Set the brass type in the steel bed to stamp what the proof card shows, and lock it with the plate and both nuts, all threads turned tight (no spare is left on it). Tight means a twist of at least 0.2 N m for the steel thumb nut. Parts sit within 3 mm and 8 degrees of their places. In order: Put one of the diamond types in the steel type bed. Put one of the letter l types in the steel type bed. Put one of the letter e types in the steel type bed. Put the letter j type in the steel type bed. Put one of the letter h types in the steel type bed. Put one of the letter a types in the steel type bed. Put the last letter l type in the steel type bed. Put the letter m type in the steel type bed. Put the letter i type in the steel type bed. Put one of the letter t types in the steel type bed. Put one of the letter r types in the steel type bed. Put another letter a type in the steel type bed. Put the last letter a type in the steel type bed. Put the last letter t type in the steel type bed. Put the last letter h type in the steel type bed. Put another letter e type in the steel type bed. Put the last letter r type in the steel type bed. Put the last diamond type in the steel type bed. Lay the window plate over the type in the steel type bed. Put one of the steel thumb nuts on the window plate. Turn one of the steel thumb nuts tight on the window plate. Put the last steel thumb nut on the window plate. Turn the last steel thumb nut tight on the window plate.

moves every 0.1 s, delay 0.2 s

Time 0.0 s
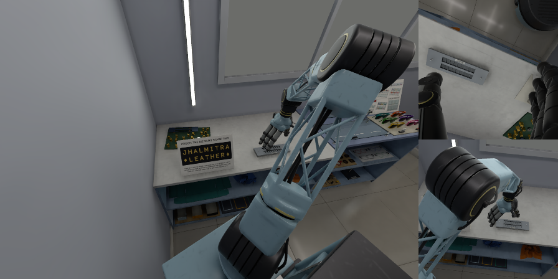C543 R594669430500600500414500450152t500408676i530590678m500590678r470590678e571530342

hold
B500500496
B500500484
B500500469
R502500499 B500500455
B500500444
R501500499 B500500437
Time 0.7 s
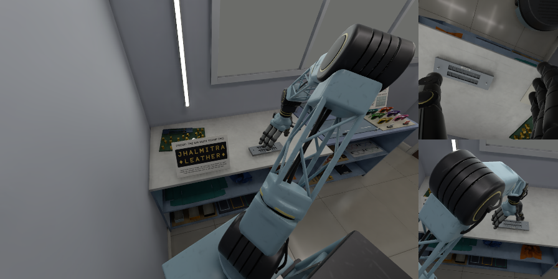C543 R594669430500600500414500450152t500408676i530590678m500590678r470590678e570530342

B500500433
B500500434
B500500440
R500499500 B500500449
B500500461
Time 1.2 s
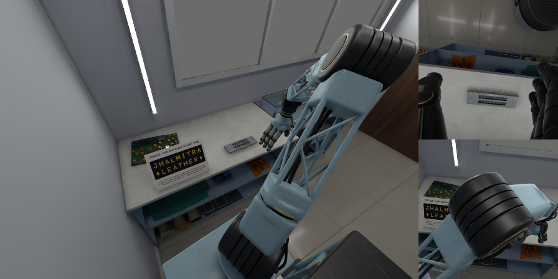C543 R594669430500600500413500450152t500408676i530590678m500590678r470590678e570530343

R499500500 B500500476
R498500501 B502500491
B511500499
R498500501 B525500501
B540500501
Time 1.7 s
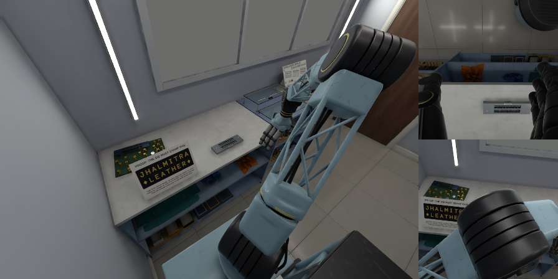C543 R594669430499600500414500450152t500408676i530590678m500590678r470590678e571530342

B551500501
B556500501
B555500500
B550500500
B540500500
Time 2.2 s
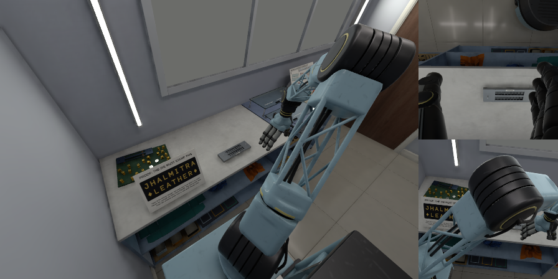C543 R594669430500600500414500450152t500408676i530590678m500590678r470590678e573530339

B525500500
hold
hold
hold
hold
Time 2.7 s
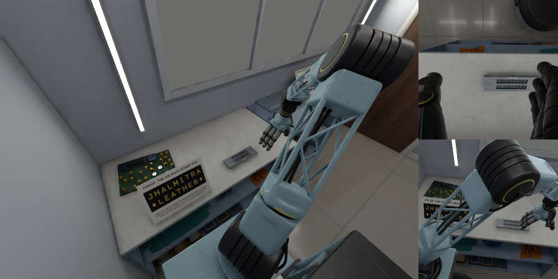C543 R594669430500600500413500450152t500408676i530590678m500590678r470590678e571530342

hold
hold
hold
hold
R490483499
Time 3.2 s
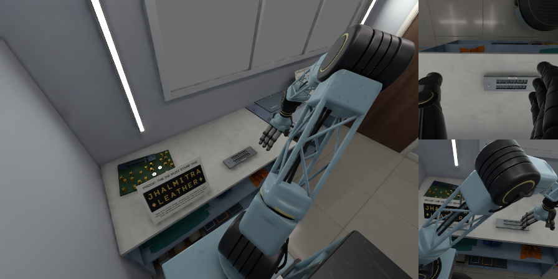C543 R594669430500600500414500450152t500408676i530590678m500590678r470590678e571530342

R477468497
R458466494
R443476493500501500500
R435488494
R432496493499501500500
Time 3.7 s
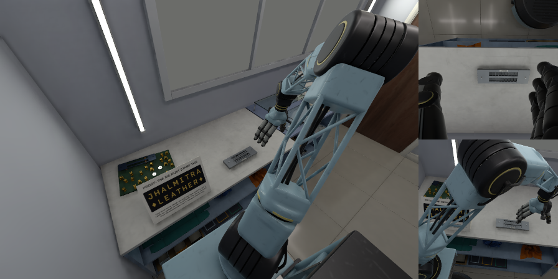C543 R578657428500600501413500450152t500408676i530590678m500590678r470590678e561522335

R432499492
R432500492500501501500
R432500492500501501500
R432499492
R432500493
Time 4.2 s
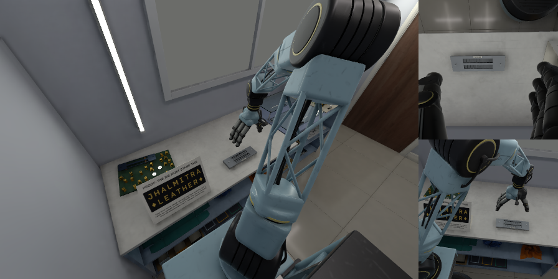C543 R545656425500600500412500452152t500408676i530590678m500590678r470590678e548517334

R432500492500501501500
R432500492
R432500492
R432500493499501501500
R432500492
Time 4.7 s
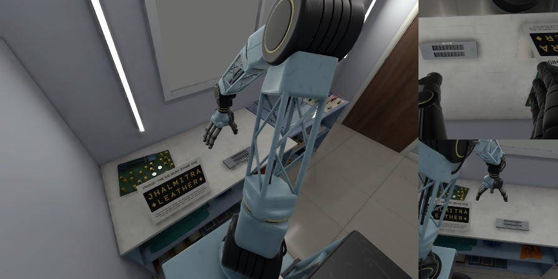C543 R509656421500600500412501453152t500408676i530590678m500590678r470590678e534515335

R432500492e480504511
R432500492500500500500e479505512
R433500492501501500500e477506512
R432500492500501501500
R432499492500501501500
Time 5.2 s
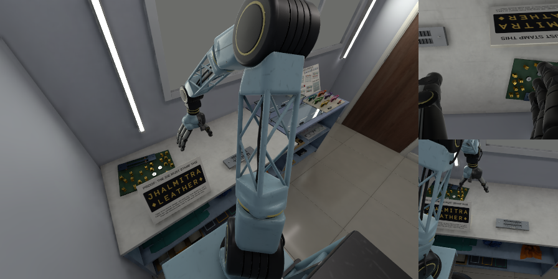C543 R468656417501600500411501455152t500408676i530590678m500590678r470590678e519517341

R433500492
R432500492
R433500492500501501500
R433500492
R433501492
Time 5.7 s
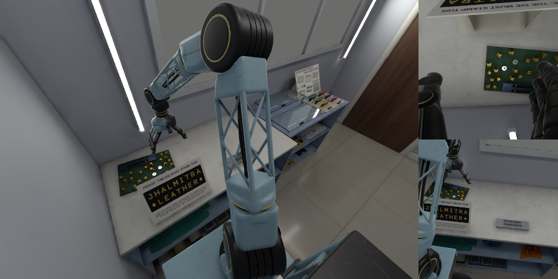C543 R436656414501600500410500456152t500408676i530590678m500590678r470590678e507522348

R432501492501501501500
R434500492
R442500492
R454500494
R471500497500501501500
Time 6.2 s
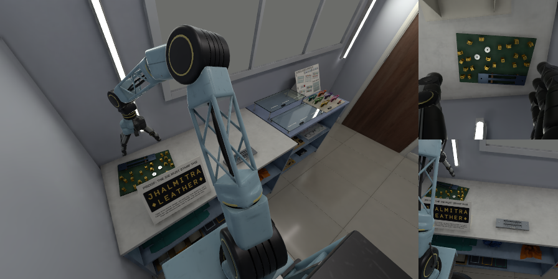C543 R400656410500600500409500458152t500408676i530590678m500590678r470590678e487531355

R485500499
hold
R499500499
hold
hold
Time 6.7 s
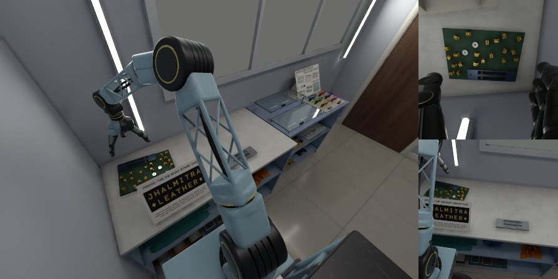C543 R389656409500600500409500459152t500408676i530590678m500590678r470590678e478536357

hold
Ri500506497r500506497
Ri500517492r500517492
Ri500522488r500522488
Ri500522487r500522487
Ri500517488r500517488
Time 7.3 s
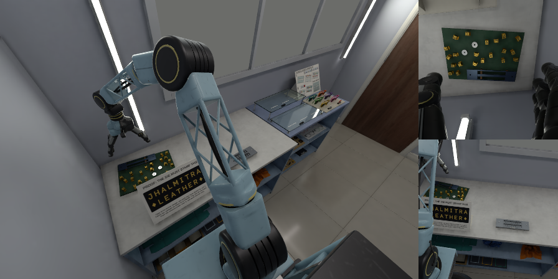C543 R389656409500600500409500459152t500408676i530605671m500590678r470605671e478536357

Ri500513489r500513489
Ri500508493r500508493
hold
Rt500502500m500499500
R500503500500502500500t500505500m500495500
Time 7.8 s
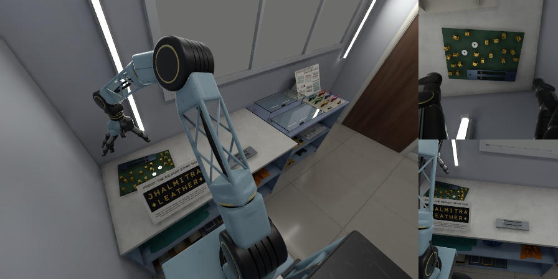C543 R389656409500600500409500459152t500407676i530624658m500590678r470624658e478536357

R500507501500505500500t500508500m500492500
R499512501500509500500t500510500m500490500
R498516501500513500500t500511500m500490500
R498519501500515500500t500509499m500490499
R498520502500515500500t500507499m500490499
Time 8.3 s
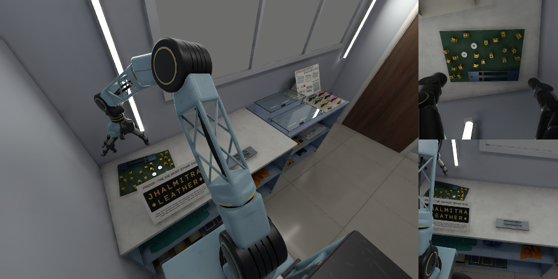C543 R388661409500600500404500471136t500419676i530625657m500578679r470625657e475538357

R498520502500515501500t500506500m500490500
R498520501500515501500t500506500m500489500
R498520501500515501500t500507500m500489500
R498519501500515501500t500508500m500488500
R498520502501516500500t500508500m500489500
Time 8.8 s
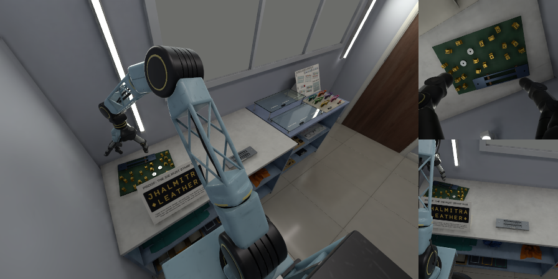C543 R387671410499600500400499496113t500428676i530625657m500564678r470625657e471541358

R498520501500515500500t500508500m500488500
R497520501500515501500t500509500m500488496
R499519502501515501500t500509499m500488490
R499520501501515501500t500510500m500489486
R498520501500515500500t500509500m500490486e491509503
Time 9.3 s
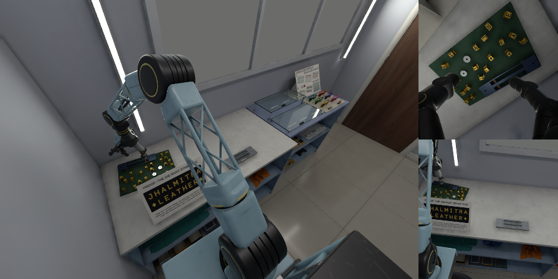C543 R386682411498600500403498526083t500439676i530625657m500545676r470625657e466545359

R497520502500515500500t500509499m500491491e491510503
R498520502501515501500t500510494m500490496
R498520500501516501500t500511489m500490499
R498519501500516501500t500511485m500489500
R498520502500515500500t500511487m500495500
